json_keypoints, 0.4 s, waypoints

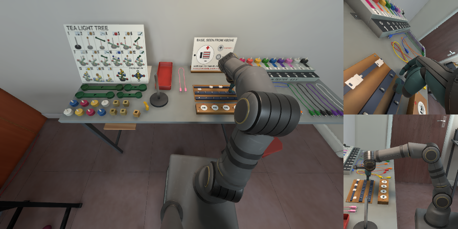R 494 -136 25, 0 -4 -100, 11 -99 4, 4, tips 14 28 91, 15 52 91, 5 36 62. Base. Camera 11 165 478, 56 5 -83, 9 -100 0
{"arm": {"points": [493.4, -130.9, 144.5, 492.3, -123.8, 24.1, 494.9, -147.6, 25.1], "thumb": [14.5, 27.5, 90.5], "index": [14.9, 51.6, 91.5], "middle": [5.5, 36.5, 62.2]}, "base": [0.0, 0.0, 0.000]}

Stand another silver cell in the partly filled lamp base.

{"arm": {"points": [496.1, -130.8, 143.8, 495.4, -123.6, 23.4, 496.7, -147.6, 24.4], "thumb": [14.3, 27.7, 90.4], "index": [14.7, 51.5, 91.3], "middle": [5.5, 36.6, 62.4]}, "base": [0.0, 0.2, 0.000]}
